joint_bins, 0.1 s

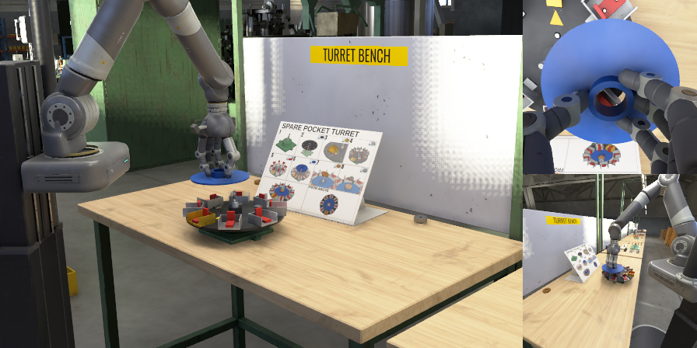R joints 2 27 47 123 -42 48 -86, 399 277 1034, 0 1 -100, -74 67 1, 48, tips 0 -35 175, 30 18 178, 0 36 178, -30 19 178. Torso joints 861. Base. Camera 675 -1547 1450, -8 97 -23, 100 8 -3

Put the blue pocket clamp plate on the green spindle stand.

140 126 129 128 131 130 114 56 128 128 128 128 128 128 128 128 128 128 128 128 128 128 128 128
